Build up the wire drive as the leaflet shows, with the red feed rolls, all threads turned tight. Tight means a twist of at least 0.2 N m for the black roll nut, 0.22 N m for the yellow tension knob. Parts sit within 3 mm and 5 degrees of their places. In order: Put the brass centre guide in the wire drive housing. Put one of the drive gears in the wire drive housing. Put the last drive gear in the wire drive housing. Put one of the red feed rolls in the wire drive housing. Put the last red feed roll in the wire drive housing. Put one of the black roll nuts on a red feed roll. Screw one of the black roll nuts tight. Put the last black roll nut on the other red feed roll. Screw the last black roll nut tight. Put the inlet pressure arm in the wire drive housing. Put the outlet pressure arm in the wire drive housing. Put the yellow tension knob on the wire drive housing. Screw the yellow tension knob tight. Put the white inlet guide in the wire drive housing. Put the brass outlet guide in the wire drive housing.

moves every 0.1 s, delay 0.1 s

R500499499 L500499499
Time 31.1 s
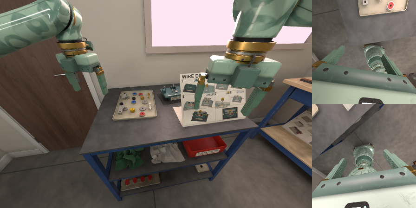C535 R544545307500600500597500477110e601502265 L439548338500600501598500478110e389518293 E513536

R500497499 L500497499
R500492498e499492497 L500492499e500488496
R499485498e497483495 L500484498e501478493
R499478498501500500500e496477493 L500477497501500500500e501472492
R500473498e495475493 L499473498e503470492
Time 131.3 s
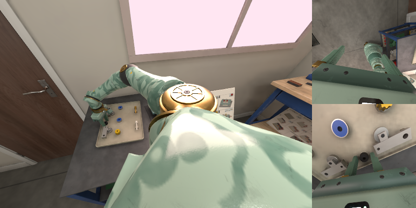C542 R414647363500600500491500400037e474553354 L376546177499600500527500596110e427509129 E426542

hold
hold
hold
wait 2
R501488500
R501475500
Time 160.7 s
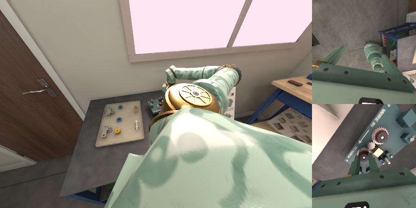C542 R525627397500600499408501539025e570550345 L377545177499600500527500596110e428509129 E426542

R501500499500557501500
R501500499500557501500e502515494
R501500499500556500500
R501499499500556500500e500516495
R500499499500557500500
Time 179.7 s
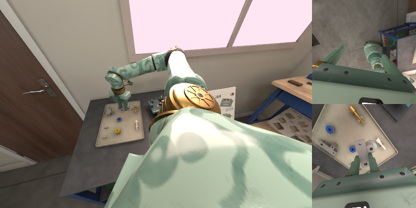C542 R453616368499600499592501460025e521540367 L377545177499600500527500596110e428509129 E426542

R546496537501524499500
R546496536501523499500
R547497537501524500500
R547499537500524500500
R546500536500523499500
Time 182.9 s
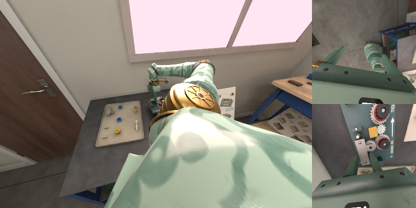C542 R498625402500600499537500407033e552550358 L377545177499600500527500596110e428509129 E426542

R458482494502481496500
R451492493503477495500
R448499493503476496500
R448501493503475496500
R448503493503476497500
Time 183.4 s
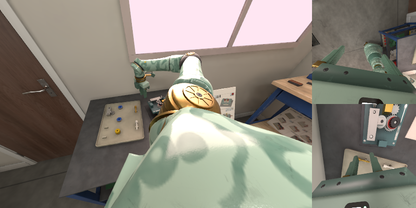C542 R476617400506600504566499425033e535544365 L377545177499600500527500596110e428508129 E426542

R447504493504476497503e450488505
R448505493504476498500e451489501
R447504494505476499500
R448506494505476499500
R447505494505475499500
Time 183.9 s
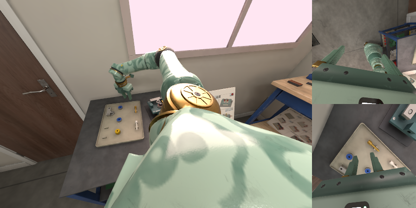C542 R448620397507599514592499461036e508540367 L377545177499600500527500596110e428509129 E426542

R447507493505475500500
R447509493505476500500
R449513494505477501500
R455517495505480501500
R470520497503486501500
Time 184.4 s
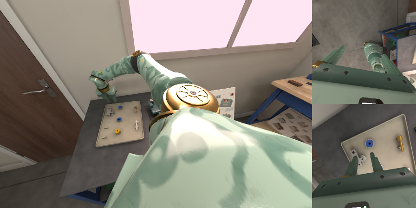C542 R420624393500597525600499504036e484543360 L377545177499600500527500596110e428509129 E426542

R485520499502493501500
R496512501
R500504501
hold
hold
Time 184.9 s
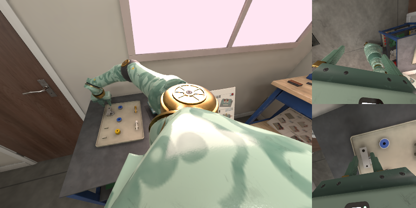C542 R412632392496596527598499518036e476549355 L377545177499600500527500596110e428509129 E426542

R500507500
R499516500500500501500
R499521500
R500522500
R501518499
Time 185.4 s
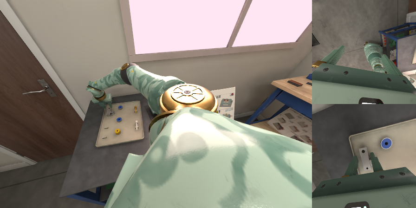C542 R411638392495596528598500517036e474553354 L377545177499600500527500596110e428509129 E426542

R501513500
R500507500
hold
hold
hold
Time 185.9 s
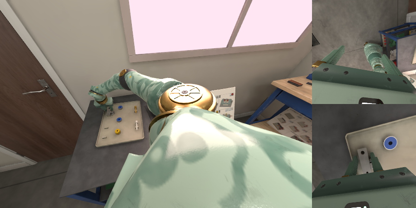C542 R411644392495596528598500518036e473557352 L377545177499600500527500596110e428509129 E426542

hold
hold
R500498500
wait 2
R501500500
hold
R501500500499500500463
hold
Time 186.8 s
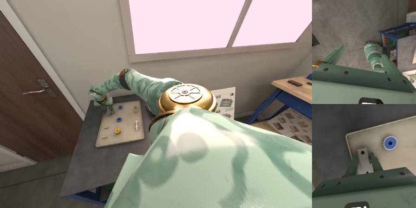C542 R411644392495596528598500518036e473557352 L377545177499600500527500596110e428509129 E426542

R500499500
hold
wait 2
R500488500
R501475500
R505461501500501500500
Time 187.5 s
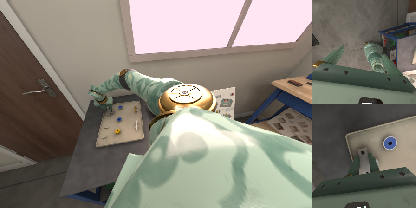C542 R411642392495596527598500518026e473556353 L377545177499600500527500596110e428509129 E426542

R510453501500503500500
R523455504500508500500
R538464508500513500500
R548475510500516499500
R553483510500518499500
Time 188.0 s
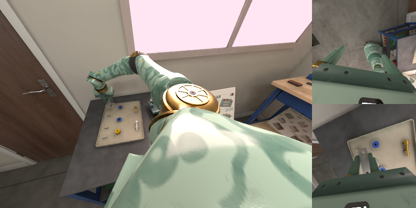C542 R420622394497596528600501507026e487542361 L377545177499600500527500596110e428509129 E426542

R555489510500519499500
R556492511499519500500
R556495511499519499500
R556497511500519499500
R555497511500519499500
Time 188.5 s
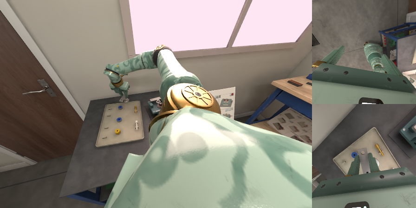C542 R448616400506596527597501475026e510539367 L377545177499600500527500596110e428509129 E426542

R555497511500519500500
R556496510500519500500
R556496510500519499500
R555497510500519499500
R555497510500519499500
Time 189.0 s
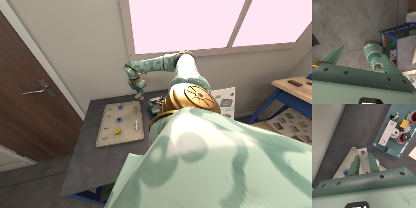C542 R477615405515596523583501444026e533544365 L377545177499600500527500596110e428509129 E426542

R556497510500519499500e535512487
R556497510500519499500e532513486
R555499510500519500500e529509486
R554501510500519500500e523500489
R554505510500519499500e520500489
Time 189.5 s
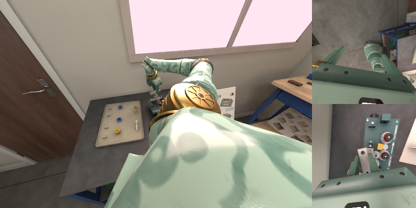C542 R505613410521596516559501419026e551549359 L377545177499600500527500596110e428508129 E426542

R549509508500517499500
R534514505500512500500
R519517503500506500500
R507511501
hold
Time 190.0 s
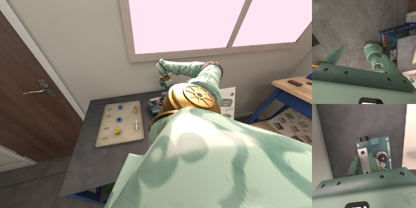C542 R526620413525596510537500407026e558551354 L377545177499600500527500596110e427509129 E426542

hold
R500499500
R500500500500501500500
R499503501
R499507501
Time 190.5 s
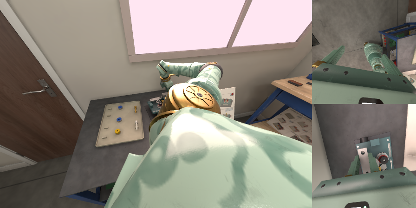C542 R526621414526596510536500407026e558551355 L377545177499600500527500596110e428509129 E426542

R499510500e498498501
R500512500e497498502
R501512500
R500510500
R499505500501500501500
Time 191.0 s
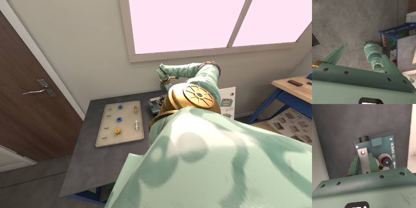C542 R526627414526596510536500407026e556551356 L377545177499600500527500596110e428509129 E426542

R500501500
hold
hold
R500500500500500500510
R500500500500500500508
hold
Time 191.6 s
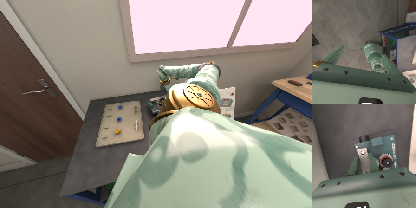C542 R526628414525596511536501407033e556551356 L377545177499600500527500596110e428509129 E426542

hold
hold
hold
R500489499
R498479498500499500500
R488473490499497501500
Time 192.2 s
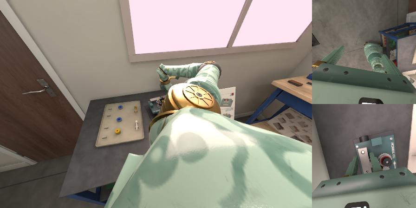C542 R526625414525596511536501407034e557551355 L377545177499600500527500596110e428509129 E426542

R476475480499494502500
R466483473499491502500e502497499
R460492468498490503500e498502501
R457498467497490503500e493503504
R457501466497489503500
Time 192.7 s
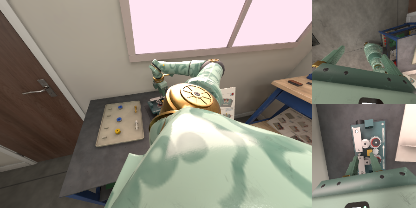C542 R511616402520597512549501413034e558548355 L377545177499600500527500596110e428509129 E426542

R457503465497489504500
R456504465497489504500
R457504465497489503500
R457505465497489503509e476500511
R457505465497489503500
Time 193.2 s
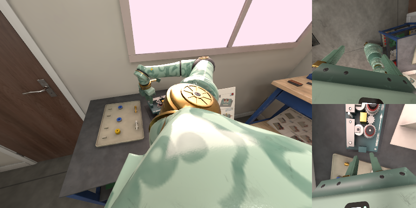C542 R488618384513599511565500424034e550547359 L377545177499600500527500596110e428509129 E426542

R457504465496489504500
R458504465496489503500
R457504465496489503500
R457505465496489503500
R458505465496489503500
